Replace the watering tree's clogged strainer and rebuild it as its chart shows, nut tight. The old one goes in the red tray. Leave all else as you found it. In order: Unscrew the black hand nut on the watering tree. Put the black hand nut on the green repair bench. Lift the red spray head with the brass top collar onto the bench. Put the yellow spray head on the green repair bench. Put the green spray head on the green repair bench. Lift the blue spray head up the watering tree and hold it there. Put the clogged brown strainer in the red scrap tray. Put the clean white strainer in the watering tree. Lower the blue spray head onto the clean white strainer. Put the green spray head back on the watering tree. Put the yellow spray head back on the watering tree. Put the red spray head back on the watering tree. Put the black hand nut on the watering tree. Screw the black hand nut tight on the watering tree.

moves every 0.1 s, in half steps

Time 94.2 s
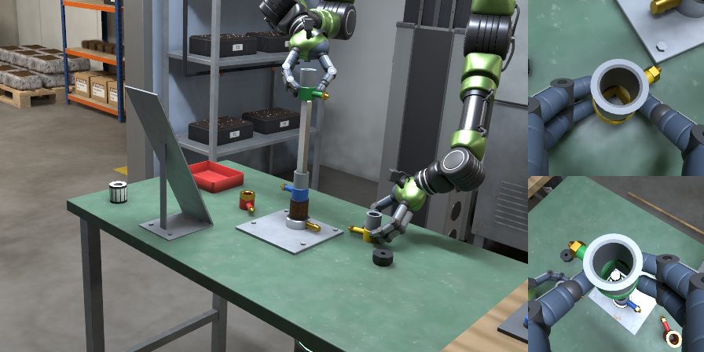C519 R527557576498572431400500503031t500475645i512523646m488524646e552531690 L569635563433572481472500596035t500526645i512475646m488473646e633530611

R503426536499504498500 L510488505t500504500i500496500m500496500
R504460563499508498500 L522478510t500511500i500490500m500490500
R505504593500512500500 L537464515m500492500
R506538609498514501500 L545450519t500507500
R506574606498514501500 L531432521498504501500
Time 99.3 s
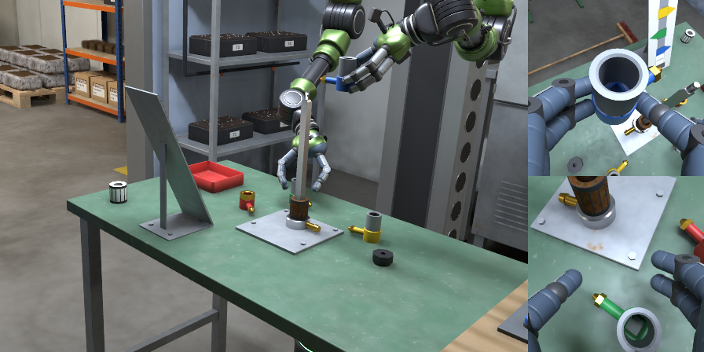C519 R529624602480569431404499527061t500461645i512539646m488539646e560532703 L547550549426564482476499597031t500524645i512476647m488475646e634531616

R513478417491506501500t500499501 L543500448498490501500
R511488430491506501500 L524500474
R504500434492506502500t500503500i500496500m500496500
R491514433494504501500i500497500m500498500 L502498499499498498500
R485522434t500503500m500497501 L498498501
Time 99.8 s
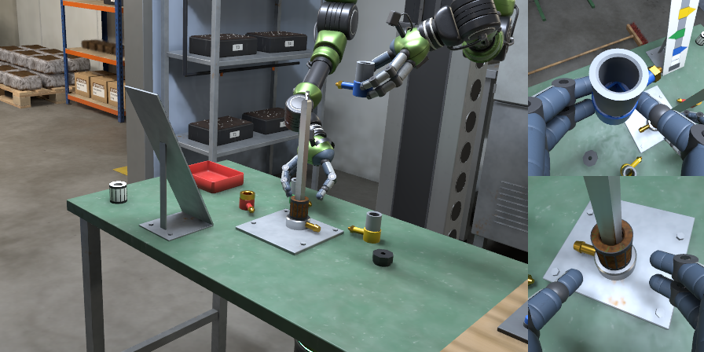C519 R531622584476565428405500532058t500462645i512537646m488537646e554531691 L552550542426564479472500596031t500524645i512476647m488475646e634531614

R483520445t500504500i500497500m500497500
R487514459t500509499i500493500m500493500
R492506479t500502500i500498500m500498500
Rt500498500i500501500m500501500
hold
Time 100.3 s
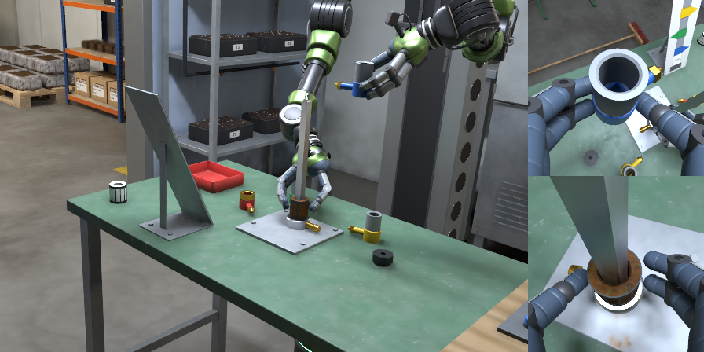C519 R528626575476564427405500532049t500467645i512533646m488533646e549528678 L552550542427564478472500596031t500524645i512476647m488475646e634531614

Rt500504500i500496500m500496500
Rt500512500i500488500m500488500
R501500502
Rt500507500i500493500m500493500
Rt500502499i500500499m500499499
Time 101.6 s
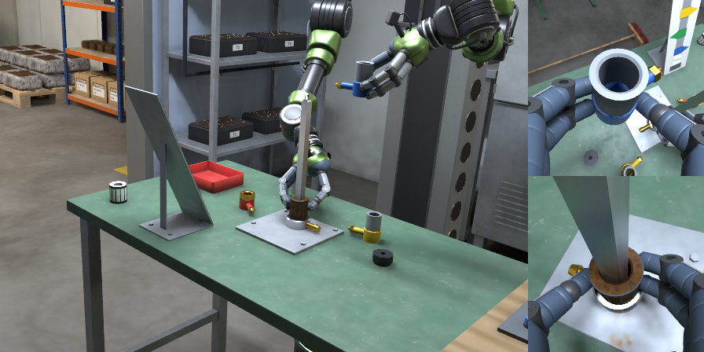C519 R528626576476565428405500532035t500474645i512526646m488526646e549528678 L552550542427564478472500596031t500524645i512476647m488475646e634531614

L500498504
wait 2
R499482503
R499460503
R499422503
R501390502
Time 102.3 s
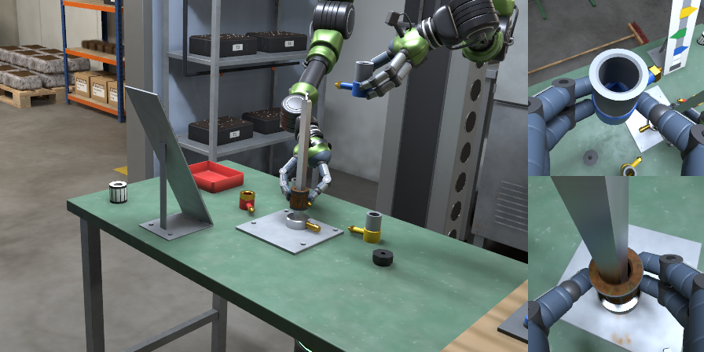C519 R528617576476565428405500532035t500474645i512526646m488526647e551530684 L552550542427564478472500596031t500524645i512476647m488475646e634531614

R501370502
R499362503
R499360503 L501498502
R499358503
R501358502
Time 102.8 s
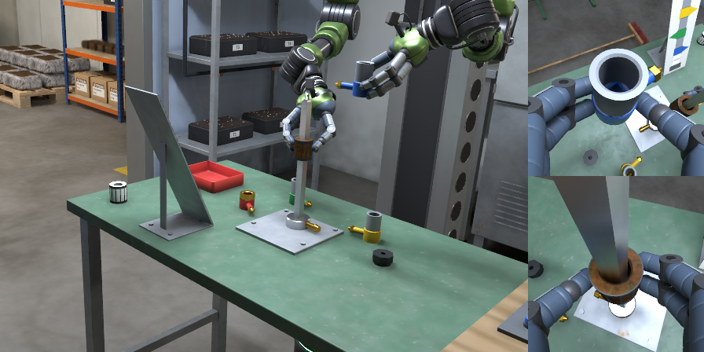C519 R528587576476565428405500532035t500474645i512526646m488526647e557532699 L552550542427564478472500596031t500524645i512476647m488475646e634531614

R501358502
R499358503
R499360503
R499368503
R499380506
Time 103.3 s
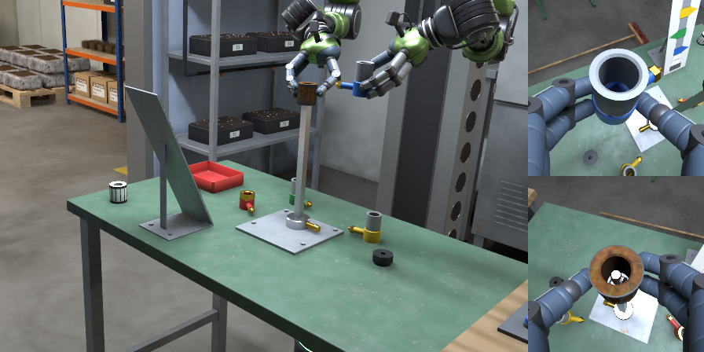C519 R528557576476565428405500532035t500474645i512526646m488526647e558532701 L552550542427564478472500596031t500524645i512476647m488475646e634531614

R486410520498504501500
R474442537500508500500
R453484564500512500500
R436512584500514500500
R429540598500514500500
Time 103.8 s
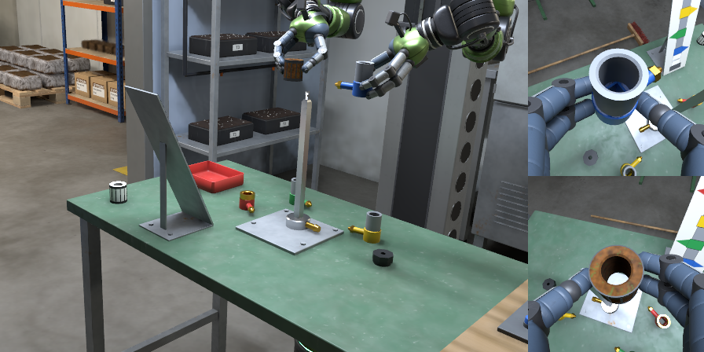C519 R519549587471565430408500538035t500474645i512526646m488526647e561531705 L552550542427564478472500596031t500524645i512476647m488475646e634531614

R427556599498514501500
R428570596498512501500
R430578592501510502500
R433582590501508502500
R435584589501508502500
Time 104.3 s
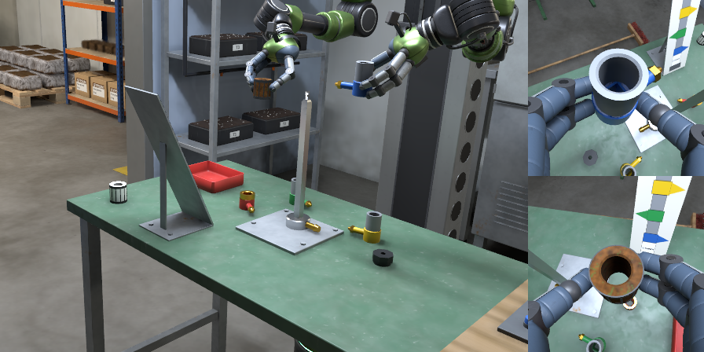C519 R502566608465564432411500545035t500474645i512526646m488526647e570530712 L552550542427564478472500596031t500524645i512476647m488475646e634531614

R437584588500508500500
R434584587500508500500
R434584587502508499500
R434584587503508501500 Lt500489498i500510497m500512497
R437584588503508501500
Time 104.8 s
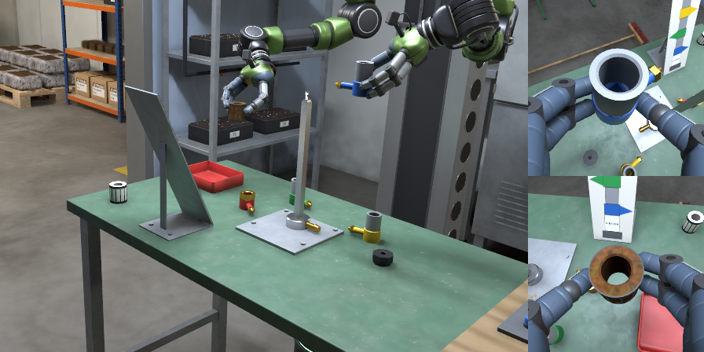C519 R488585627462564433413500550035t500474645i512526646m488526647e572530706 L552550542427564478472500596031t500524645i512476647m488475646e634531614

R436584586501508502500
R437590585500508500500
R440594579500508500500
R450602568502506499500
R461604555
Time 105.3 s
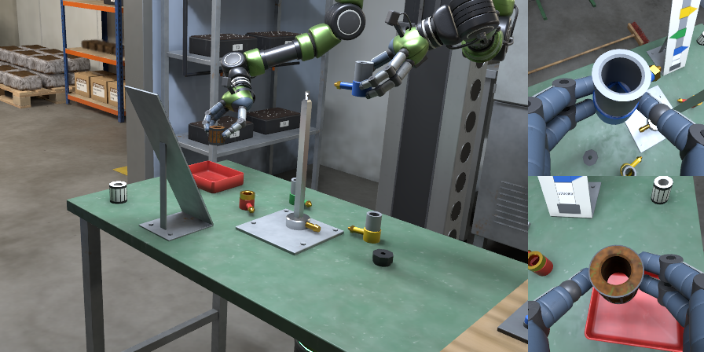C519 R474606645459564435416501554035t500474645i512526646m488526647e561532701 L552550542427564478472500596031t500525646i512476646m488476646e634531614

R475590536503504501500
R488566519
R498536508
R501514502
hold
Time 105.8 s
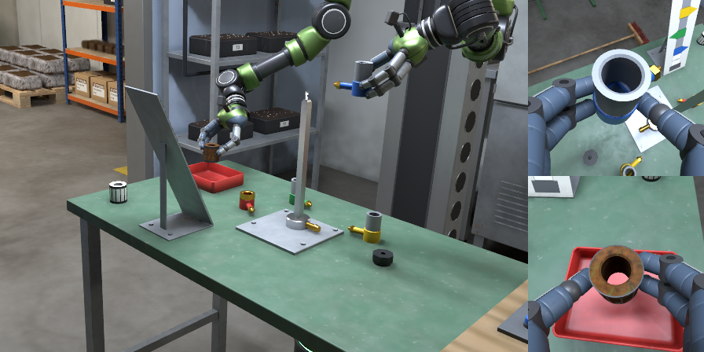C519 R472617648457564436417500555035t500474645i512526646m488526647e551531700 L552550542427564478472500596031t500525646i512476646m488476646e634531614

hold
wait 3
Lt500488496i500508498m500511497
hold
hold
R503512501
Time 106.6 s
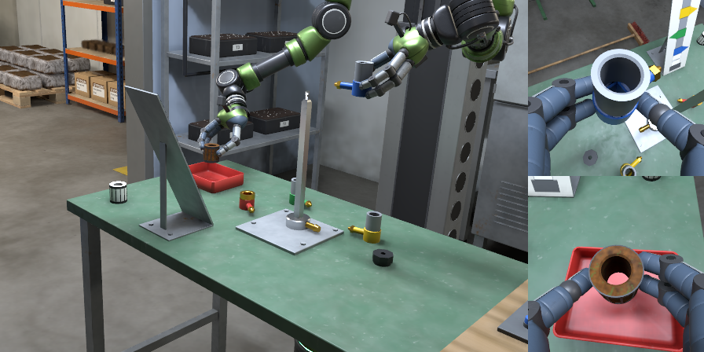C519 R472617648457564436417500555035t500474645i512526646m488526647e551531700 L552550542427564478472500596031t500524645i512476646m488476646e634531614

R503526501
R500544500502500499500m500489496
R500554500
R501556502
R504550502
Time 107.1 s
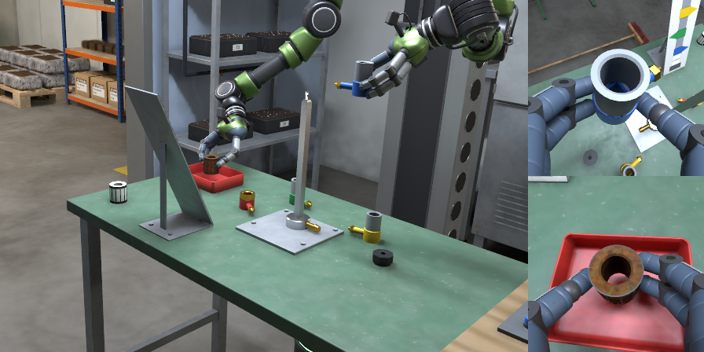C519 R472627648458565437417500555035t500474645i512526646m488526646e542530699 L552550542427564478472500596031t500524645i512476646m488476646e634531614

R502536503
R501524502t500509498i500494499m500492498
Rt500503500i500498500m500497500
Rt500499500i500501500m500501500
Rt500498500i500502500m500502500
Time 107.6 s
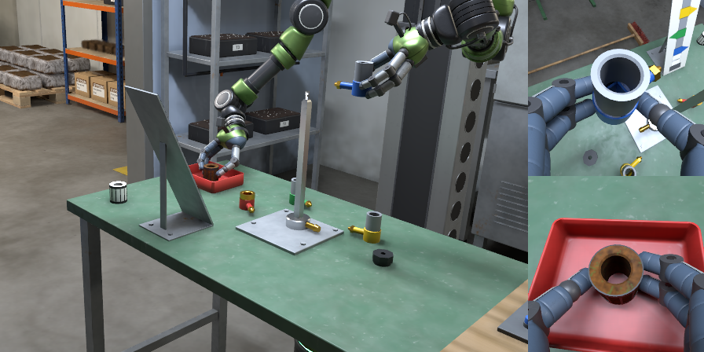C519 R472632648458565437417500555036t500473645i512526646m488527646e535529698 L552550542427564478472500596031t500524645i512476646m488476646e634531614

Rt500497500i500503500m500503500
R503500501t500496500i500504500m500504500
Rt500489500i500510500m500511500
Ri500510500m500509500
Rt500492500m500507500
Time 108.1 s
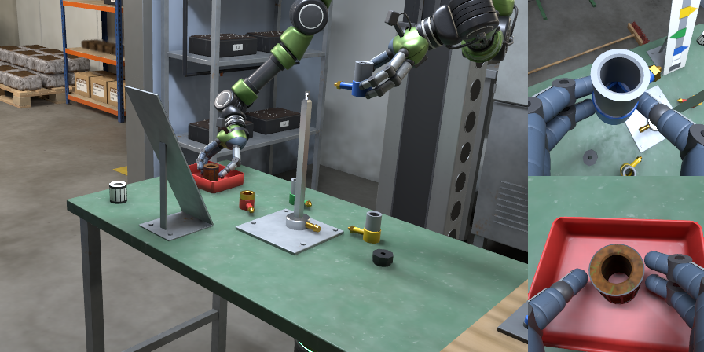C519 R472632648458565437417500555051t500466645i512533646m488534646e534529698 L552550542427564478472500596031t500524645i512476646m488476646e634531614

hold
hold
hold
R501496502
R503486505
R508470509
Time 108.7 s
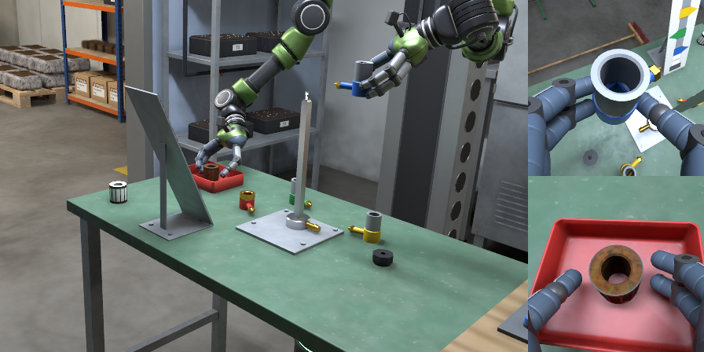C519 R472631648458565437417500555061t500460645i512539646m488538646e536529698 L552550542427564478472500596031t500524645i512476646m488476646e634531614

R512452516
R513436518
R497430507
R477428489500504500500
R450430465500506500500
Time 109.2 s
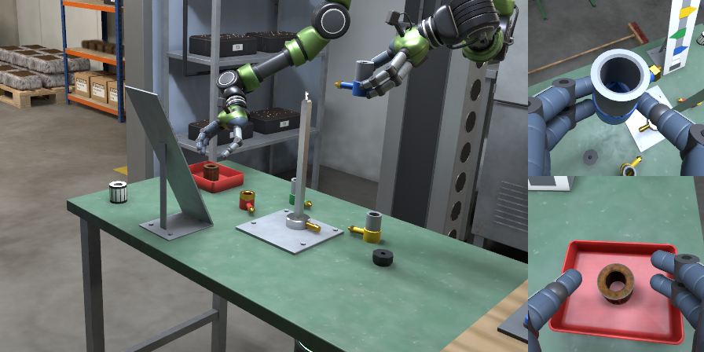C519 R471617649457566438417500556061t500460645i512539646m488538646e550531700 L552550542427564478472500596031t500524645i512476646m488476646e634531614

R431430449498508501500
R420428439498508501500
R418428435498508501500
R419428437498508501500
R419428437498508501500
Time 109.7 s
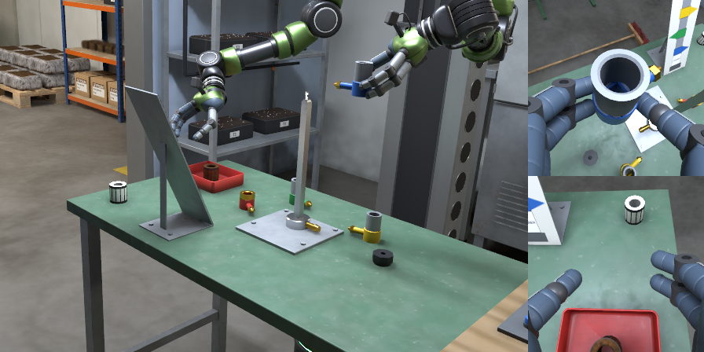C519 R453602635453565440421500561061t500460645i512539646m488538646e543530697 L552550542427564478472500596031t500524645i512476646m488476646e634531614

R419428437498508501500
R418428435498508501500
R418428435498508501500
R419428437498508501500
R423430439500508500500
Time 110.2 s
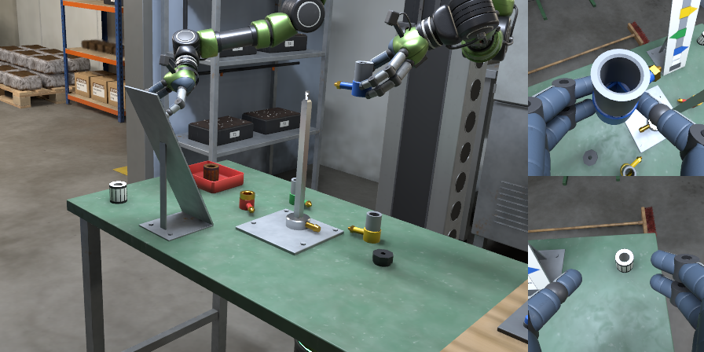C519 R434586621449565443425500566061t500460645i512539646m488538646e530527691 L552550542427564478472500596031t500524645i512476646m488476646e634531614

R428434443500508500500
R444446455
R462462469498504501500
R482480485
hold
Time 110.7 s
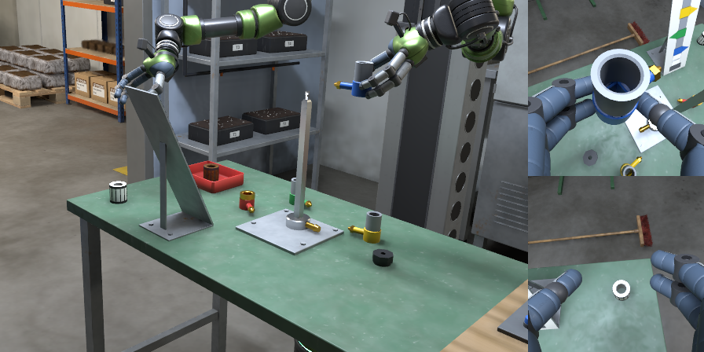C519 R424578613448565444427500569061t500460645i512539646m488538646e520522686 L552550542427564478472500596031t500524645i512476646m488476646e634531614

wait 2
R501498502
hold
R501504502e497504499 L501504502e498506497
R503514501e499516498 L503516501e498516497
R503528501e499530498 L503530501e498530497
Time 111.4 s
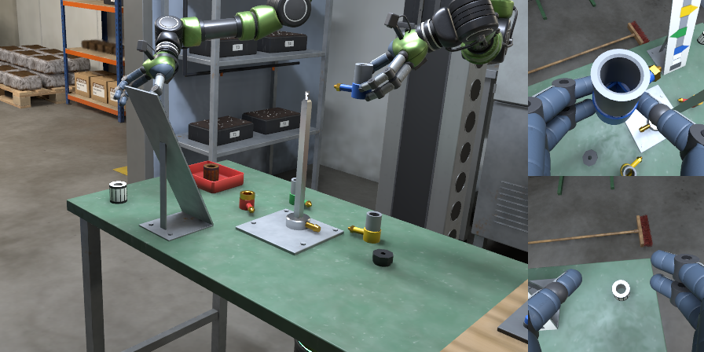C519 R424579613447564444427500569061t500460645i512539646m488538646e520523686 L552552542427564478472500596031t500524645i512476646m488476646e634532614

R503542501e497540499 L503542501e499542498
R501554502e496546498 L501554502e499548498
R501558502e494548499 L501558502e500550500
R501556502e496548498 L501558502e499550498
R503552501e496548498 L503552501e499550498
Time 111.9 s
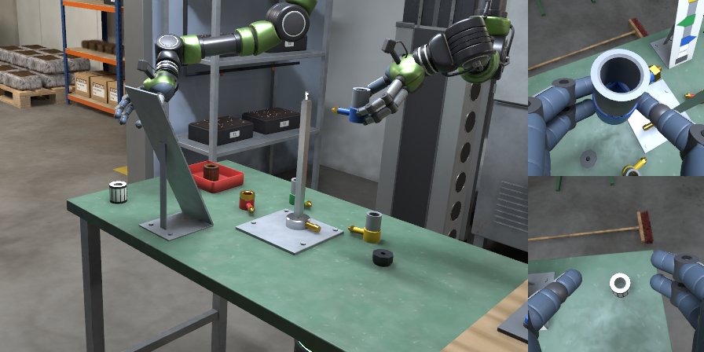C519 R424592613447564444427500569061t500460645i512539646m488538646e519533686 L552564542427564478472500596031t500524645i512476646m488476646e634542615

R503546501e499548498 L504548502e499550498
R503546501e499548498 L504546502e499550498
R501546502e496548498 L503548501e499550498
R501546502e497548499 L501546502e498550497
R500546500e497548499 L501548502e498550497
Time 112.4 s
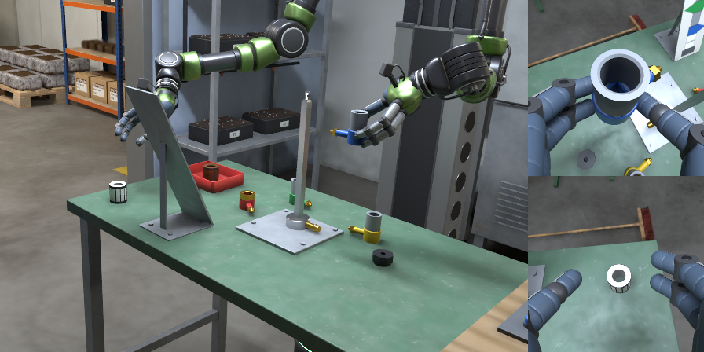C519 R424602613447564444427500569061t500460645i512539646m488538646e519544686 L552575542427564478472500596031t500524645i512476646m488476646e634553615

R503548501e499550498 L501546502e498550497
R503548501e499550498 L503548501e498550497
R503548501e499550498 L503548501e498550497
R501548502e497550499 L503548501e498550497
R501548502e497550499 L501548502e498550497
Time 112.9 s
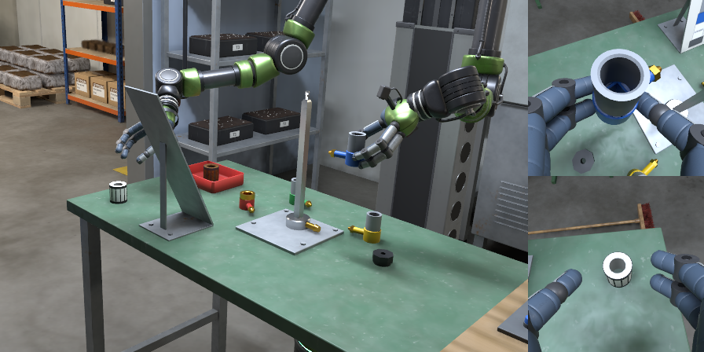C519 R424614613447564444427500569061t500460645i512539646m488538646e519556686 L552586542427564478472500596031t500524645i512476646m488476646e634565615

R501548502e497550499 L501550502e498550497
R501544502e499550498 L501546502e498550497
R503536501e502550499 L503536501e497550495
R503524501e502538499 L503522501e497536495
hold
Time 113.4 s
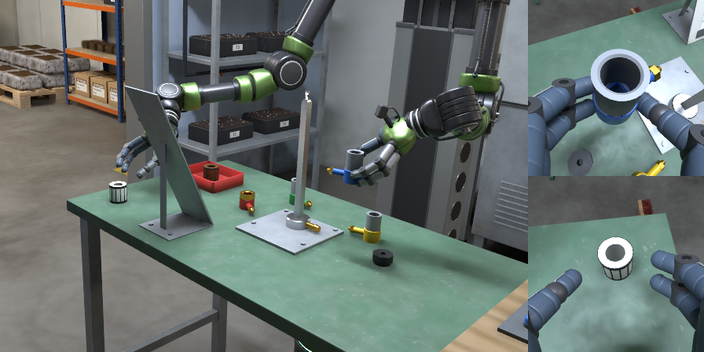C519 R424622613447564444428500569061t500460645i512539646m488538646e520567686 L552595542427564478472500596031t500524645i512476646m488476646e634575614

hold
hold
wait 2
R493510493
R485524483
R476542472
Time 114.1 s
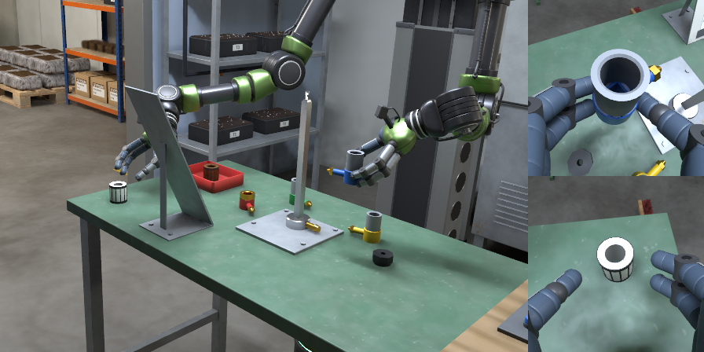C519 R423624612447564444428500569061t500460645i512539646m488538646e518566685 L552595542427564478472500596031t500524645i512476646m488476646e634576614

R470552467t500503500i500496500m500497500
R474546469i500497500
R482532478t500503500
Rt500504500i500497500m500497500
R499504498t500509499i500494500m500494500
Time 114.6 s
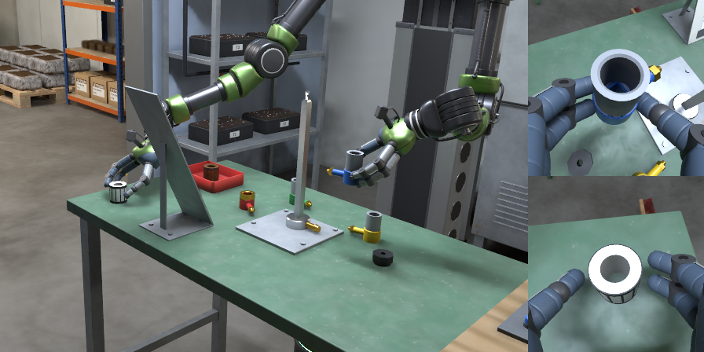C519 R418633606447564444427500569055t500464645i512536646m488535646e505557679 L552595542427564478472500596031t500524645i512476646m488476646e634576614

Rt500501500i500499500m500499500
Rt500503500i500497500m500497500
Rt500509500i500490500m500490500
Rt500511500i500488500m500488500
Rt500510500i500489500m500489500
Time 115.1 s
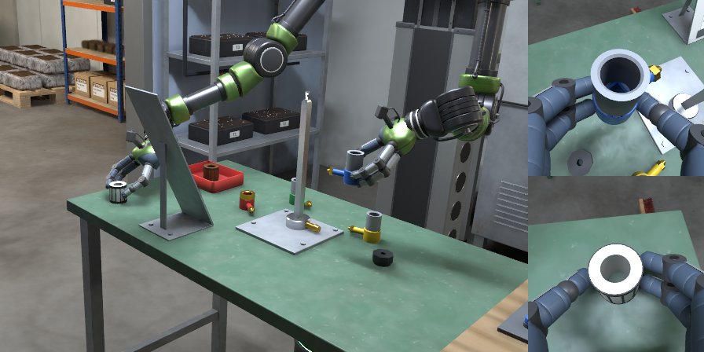C519 R418633606447564444427500569037t500473645i512527647m488527647e505557678 L552595542427564478472500596031t500524645i512476646m488476646e634576614

Rt500502499i500500499m500499499
Rt500507497i500497498m500496498
Rt500512495i500493497m500493497
Rm500492498
Rt500512497i500490498m500489498
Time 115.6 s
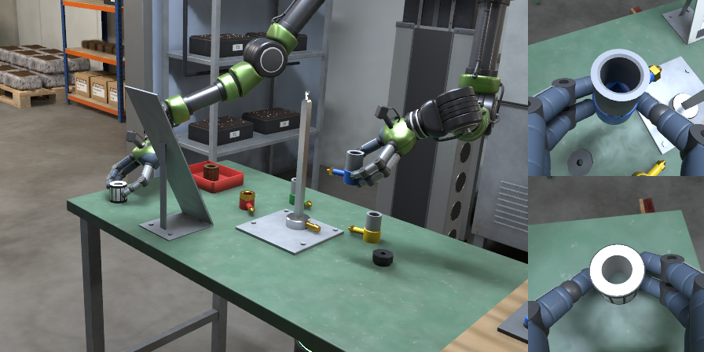C519 R418633606447564444427500569035t500475644i512527646m488527646e505557678 L552595542427564478472500596031t500524645i512476646m488476646e634576614

Rt500511498
hold
Rt500511497
hold
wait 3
R503496501
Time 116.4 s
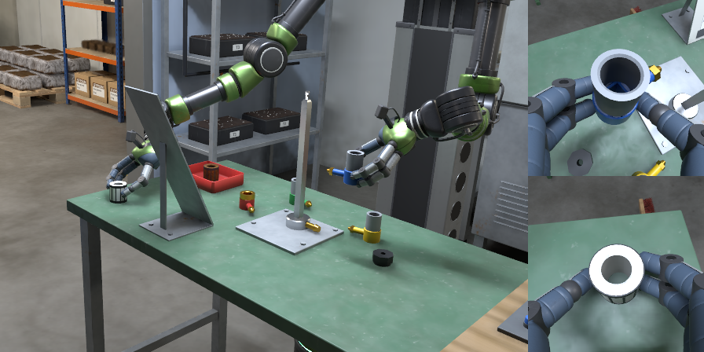C519 R418633606447564444427500569035t500475645i512526646m488527647e505557678 L552595542427564478472500596031t500524645i512476646m488476646e634576614

hold
hold
hold
R501494502 L501496502
R501486502e499488498 L501488502e498488497
R502474503e499474498 L501476502e498476497
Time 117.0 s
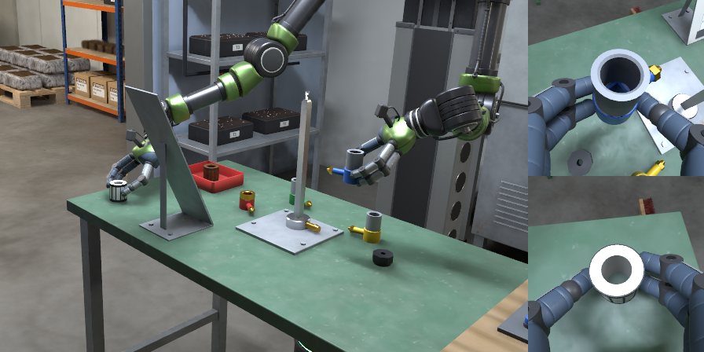C519 R418632606447564444427500569035t500475645i512526646m488527647e506557679 L552594542427564478472500596031t500524645i512476646m488476646e634576614

R503460501e496458498 L503460501e498460497
R503448501e500454500 L503448501e498452497
R503436501e506456501 L503438501e497450495
R503438501e506454501 L503440501e497450495
R504444502e502452499 L501446502e498450497
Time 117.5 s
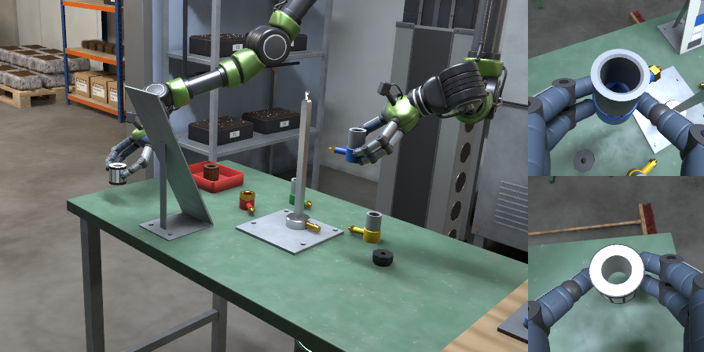C519 R418620606447564444428500569035t500475645i512526646m488527647e507549679 L552582542427564478472500596031t500524645i512476646m488476646e634566614

R504450502e497448499 L501450502e498450497
R501448502e497448499 L501450502e498450497
R501450502e496448498 L503450501e499450498
R501448502e496448498 L503450501e498450497
R503450501e496446498 L503452501e499450498
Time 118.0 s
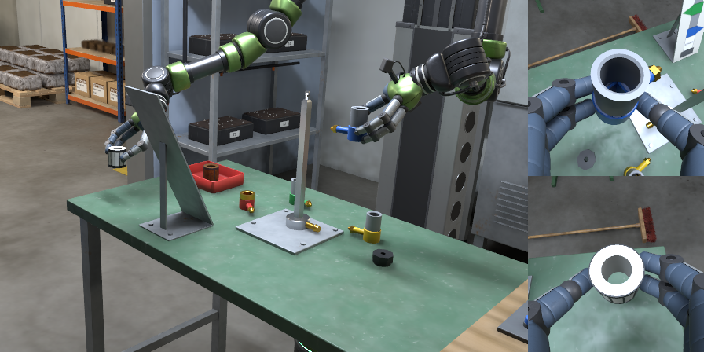C519 R418609606447564444427500569035t500475645i512526646m488527647e507538679 L552571542427564478472500596031t500524645i512476646m488476646e634555614

R503448501e496446498 L503450501e499450498
R503450501e496446498 L501450502e499450498
R503450501e496446498 L501450502e498450497
R503448501e496448498 L501450502e498450497
R503448501e496448498 L503450501e498450497
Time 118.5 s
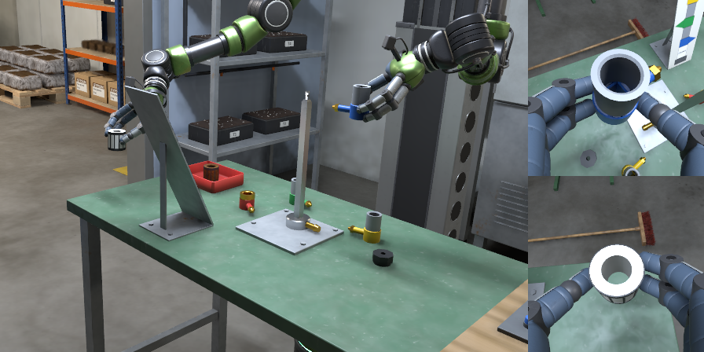C519 R418600606447564444427500569035t500475645i512526646m488527647e507527679 L552562542427564478472500596031t500524645i512476646m488476646e634544614

R503448501e496448498 L503448501e498450497
R503450501e496446498 L503450501e498450497
R501454502e492444495 L503454501e499450498
R501462502e487440494 L503464501e500452500
R502474503e488456496 L501476502e500466500
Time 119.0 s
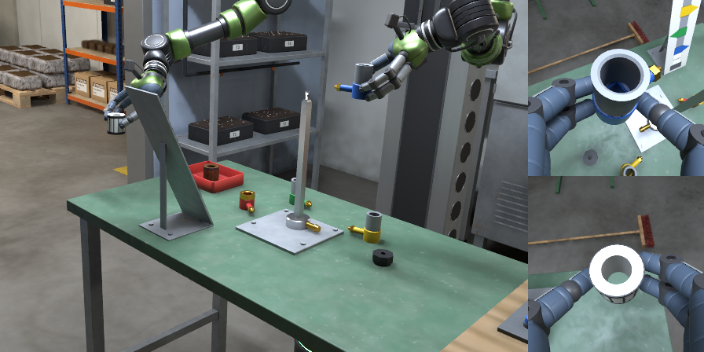C519 R418589606447564444427500569035t500475645i512526646m488527647e506515679 L552551542427564478472500596031t500524645i512476646m488476646e634533614

hold
R503494501
hold
hold
Lt500487496i500507499
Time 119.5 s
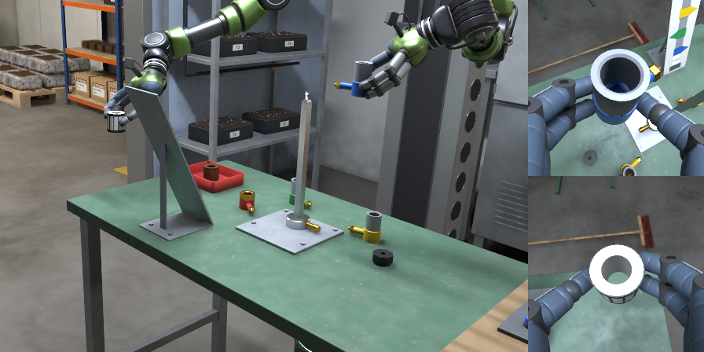C519 R418588606447564444427500569035t500475645i512526646m488527647e505512678 L552550542427564478472500596031t500524645i512476646m488476646e634531614

hold
R504488502
R504472502
R509450499
R527426495501498502500
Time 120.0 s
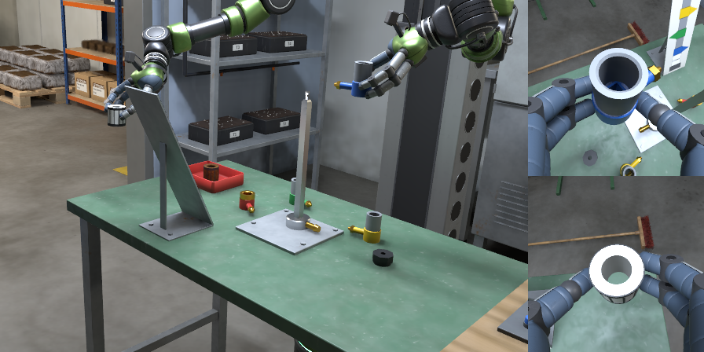C519 R418583606447564444427500569035t500475645i512526646m488527647e508515680 L552550542427564478472500596031t500524645i512476647m488475647e634531614

R553412486501496502500
R583414479500492500500
R607428472500490500500
R621442468500490500500
R627452467500490500500 L503498501
